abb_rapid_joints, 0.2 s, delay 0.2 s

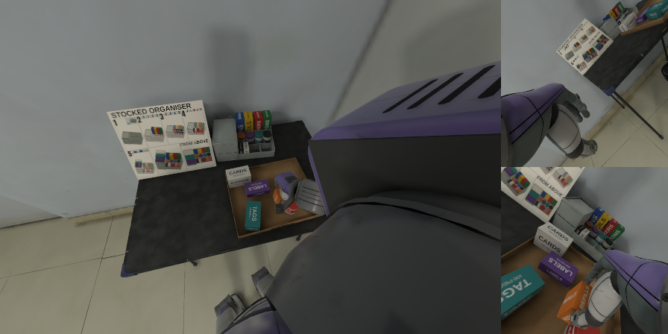R joints -33 41 -5 135 -7 -63 62, 230 -285 861, 1 -1 -100, 94 -35 1, 31, tips 15 13 124, 15 75 125, 6 44 65, -10 42 57. L joints -32 20 52 104 90 -68 -86, 176 455 881, 27 3 -96, -81 54 -21, 40, tips 15 -19 124, 24 -74 125, 6 -75 125, -10 -40 66. Torso joints 532. Base. Head -35 55. Camera 71 -41 1417, 47 -33 -82, -57 -82 0
T_ROB_R: MoveAbsJ [-32.7,41.5,-5.1,135.0,-7.3,-62.6,61.9], vmax, fine, tool0;
T_ROB_R: g_MoveTo 30.8;
T_ROB_R: Set_thumb [15.0,13.5,124.1];
T_ROB_R: Set_index [15.3,74.6,125.3];
T_ROB_R: Set_middle [6.4,43.9,65.0];
T_ROB_R: Set_ring [-10.1,41.6,57.3];
T_ROB_L: MoveAbsJ [-32.2,20.1,51.7,104.0,89.7,-68.0,-85.6], vmax, fine, tool0;
T_ROB_L: g_MoveTo 40.2;
T_ROB_L: Set_thumb [15.3,-19.4,124.0];
T_ROB_L: Set_index [23.9,-74.4,125.0];
T_ROB_L: Set_middle [6.2,-74.9,125.0];
T_ROB_L: Set_ring [-10.0,-40.1,66.1];
Set_torso [532.3];
Set_base [0.0,0.0,0.0];
Set_head [-34.9,55.1];

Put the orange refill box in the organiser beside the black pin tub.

T_ROB_R: MoveAbsJ [-19.2,46.9,-1.6,128.1,5.5,-65.2,58.7], vmax, fine, tool0;
T_ROB_R: g_MoveTo 16.0;
T_ROB_R: Set_thumb [15.3,22.6,123.3];
T_ROB_R: Set_index [16.1,65.9,124.1];
T_ROB_R: Set_middle [6.5,44.9,62.7];
T_ROB_R: Set_ring [-10.1,42.3,56.0];
T_ROB_L: MoveAbsJ [-32.2,20.1,51.7,104.1,89.7,-68.0,-85.6], vmax, fine, tool0;
T_ROB_L: g_MoveTo 40.1;
T_ROB_L: Set_thumb [15.2,-19.5,124.0];
T_ROB_L: Set_index [23.9,-74.3,124.9];
T_ROB_L: Set_middle [6.2,-75.2,125.0];
T_ROB_L: Set_ring [-10.0,-40.0,66.2];
Set_base [-0.2,0.0,0.0];
